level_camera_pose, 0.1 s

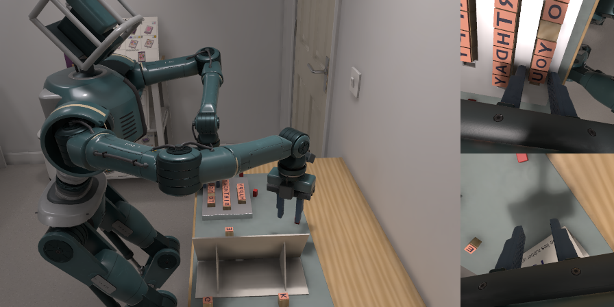R 135 652 861, 0 100 0, 90 0 -43, 36. L -79 706 1104, 1 100 0, -100 1 -3, 31. Base. Camera 751, -1 48 88, 100 3 0
R534663465500600500590500457036 L480677526501600500400501497031 B500500500

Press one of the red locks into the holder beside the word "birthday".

R534663466500600500590500457027 L480676526501600500400501497031
